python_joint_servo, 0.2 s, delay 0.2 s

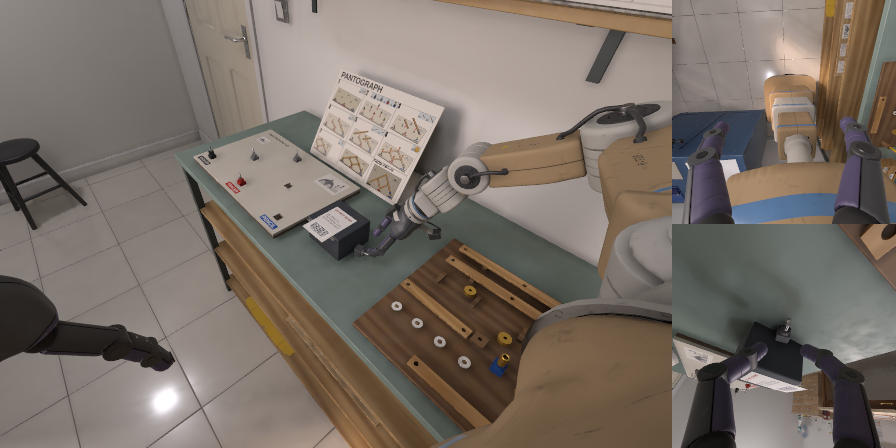R joints 75 74 -106 87 -26 2 -22, 448 -489 66, 50 18 -84, -52 84 -13, 38, tips 0 -28 146, 0 27 147. L joints 128 2 -89 104 -82 37 -75, 282 48 351, -1 0 -100, 0 -100 0, 126, tips 0 75 146, 0 -74 147. Torso joints 574. Base. Head -40 42. Camera 80 -57 630, 57 -48 -67, -64 -77 0
right.servo_j([1.301, 1.298, -1.850, 1.516, -0.458, 0.031, -0.382])
right.gripper.move(0.038)
right.move_thumb(0.000, -0.028, 0.146)
right.move_index(0.000, 0.027, 0.147)
left.servo_j([2.238, 0.033, -1.547, 1.811, -1.434, 0.654, -1.307])
left.gripper.move(0.126)
left.move_thumb(0.000, 0.075, 0.146)
left.move_index(0.000, -0.074, 0.147)
torso.move(0.574)
base.move(0.000, 0.000, 0.000)
head.move(-0.700, 0.735)

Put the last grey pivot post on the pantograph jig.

right.servo_j([1.093, 1.317, -1.836, 1.495, -0.101, 0.060, -0.180])
right.gripper.move(0.036)
right.move_thumb(0.000, -0.027, 0.146)
right.move_index(0.000, 0.026, 0.147)
left.servo_j([2.238, 0.032, -1.548, 1.809, -1.434, 0.654, -1.308])
head.move(-0.698, 0.735)
